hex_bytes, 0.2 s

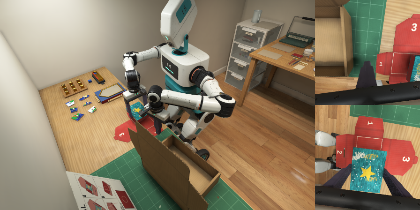R -171 766 814, 0 100 0, -81 0 -59, 100. L -44 751 630, 0 100 0, -76 0 65, 0. Base. Camera 1683, -4 66 75, 100 7 0

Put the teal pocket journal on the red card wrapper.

87F7F086E8008008004C57F67F881B74B8027E4FF0800800800
